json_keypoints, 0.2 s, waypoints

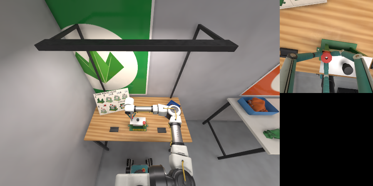R 532 79 158, 0 0 -100, -40 -92 0, 27, tips 0 -20 198, 17 11 199, -17 9 198. Base. Camera 59 -6 1120, 66 -1 -76, -2 -100 0
{"arm": {"points": [531.5, 79.2, 278.4, 541.3, 100.4, 158.4, 522.6, 57.5, 158.4], "thumb": [0.0, -19.6, 197.7], "index": [17.3, 10.8, 198.6], "middle": [-17.0, 9.3, 198.4]}, "base": [0.0, 0.0, 0.000]}

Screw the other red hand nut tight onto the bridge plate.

{"arm": {"points": [532.0, 79.2, 279.4, 543.7, 89.9, 159.4, 520.5, 68.0, 159.4], "thumb": [0.0, -0.2, 191.0], "index": [-9.3, -5.9, 187.2], "middle": [10.3, -6.0, 186.8]}, "base": [-0.1, 0.0, 0.000]}
